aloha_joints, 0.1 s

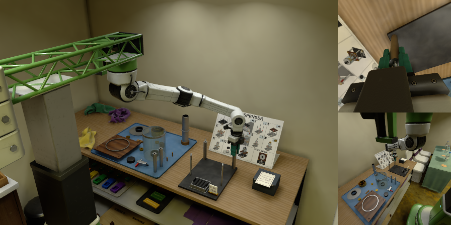R joints 18 72 100 43 -84 -70 42, 760 -433 126, 0 0 -100, -96 27 0, 21. Torso joints 611. Base. Camera -685 -869 1073, 77 47 -42, 51 -86 -2
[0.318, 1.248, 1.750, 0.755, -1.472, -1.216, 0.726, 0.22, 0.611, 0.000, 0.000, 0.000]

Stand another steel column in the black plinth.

[0.317, 1.244, 1.749, 0.755, -1.468, -1.214, 0.727, 0.38, 0.611, 0.000, 0.000, 0.000]
